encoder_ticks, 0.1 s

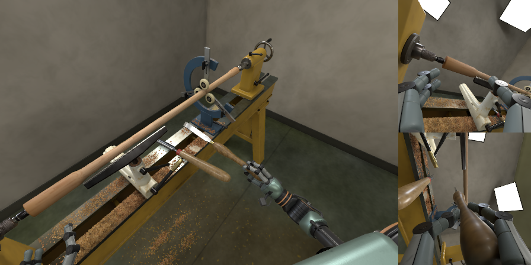R joints -22 30 82 -13 52 38, 457 -320 1048, 85 50 19, -18 -7 98, 12, tips 0 -15 143, 12 13 145, -12 16 145. L joints -56 0 131 -149 -23 -95, 346 284 1151, 98 20 8, 15 -89 42, 89, tips 0 54 146, 12 -53 147, -12 -53 147. Torso joints 896. Base. Head -17 46. Camera 128 -25 1659, 66 -20 -72, -29 -96 0
1801,2390,2982,1896,2639,2479,12,0,-15,143,12,13,145,-12,16,145,1406,2048,3542,354,1788,968,89,0,54,146,12,-53,147,-12,-53,147,896,0,0,2048,1853,2570

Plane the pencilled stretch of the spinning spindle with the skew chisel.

1853,2375,2942,1848,2637,2524,0,0,4,134,12,-1,139,-12,-4,135,1372,2029,3489,384,1641,1001,90,0,54,146,12,-53,147,-12,-54,146,896,0,0,2048,1853,2570
